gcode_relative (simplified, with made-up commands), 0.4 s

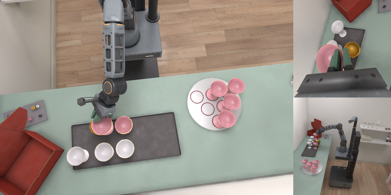R 566 -155 277, 45 -55 -71, -87 -43 -23, 10. Base. Camera 741 37 1165, -26 3 -96, 11 99 0

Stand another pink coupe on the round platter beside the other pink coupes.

G91 G1 X-6.8 Y94.4 Z-14.1 A0.1 B0.0 C9.0 S0.0
